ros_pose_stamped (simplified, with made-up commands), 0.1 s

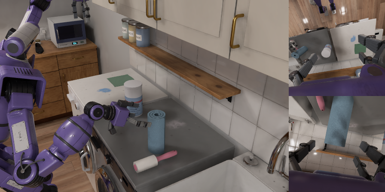R 549 -449 205, 91 0 -42, 0 100 0, 128. L 480 91 558, 0 0 -100, 0 100 0, 128. Camera 61 -1403 880, 41 78 -47, 88 -47 -2
right_pose: {position: {x: 0.5491, y: -0.4495, z: 0.2049}, orientation: {x: -0.002, y: 0.841, z: 0.000, w: 0.541}}
right_gripper: {position: 0.1279}
left_pose: {position: {x: 0.4798, y: 0.0906, z: 0.5579}, orientation: {x: 0.000, y: 1.000, z: -0.001, w: 0.000}}
left_gripper: {position: 0.1280}

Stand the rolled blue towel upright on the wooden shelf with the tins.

right_pose: {position: {x: 0.5408, y: -0.4485, z: 0.1579}, orientation: {x: -0.001, y: 0.809, z: 0.001, w: 0.588}}
left_pose: {position: {x: 0.4799, y: 0.0907, z: 0.5575}, orientation: {x: 0.000, y: 1.000, z: 0.000, w: 0.000}}
